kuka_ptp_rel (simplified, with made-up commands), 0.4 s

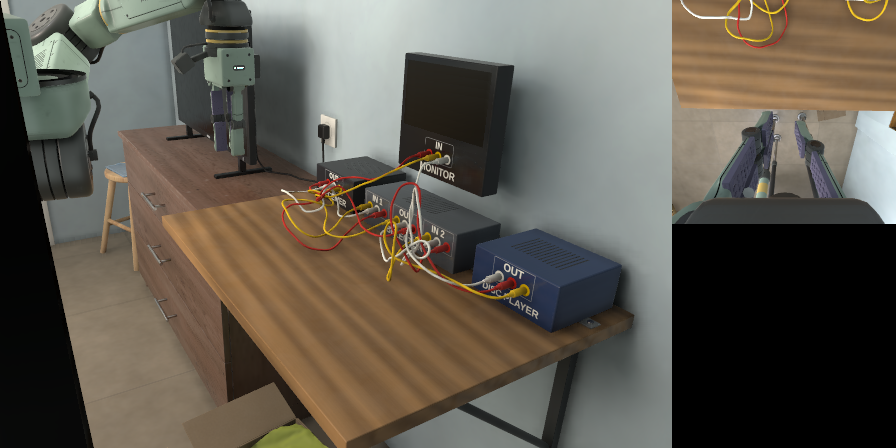R joints -78 107 54 131 -127 -104 -61, 505 30 239, 0 0 -100, -5 -100 0, 28. Torso joints 619. Base. Camera 148 -783 458, 53 76 -38, 83 -56 2

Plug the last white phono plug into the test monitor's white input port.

END
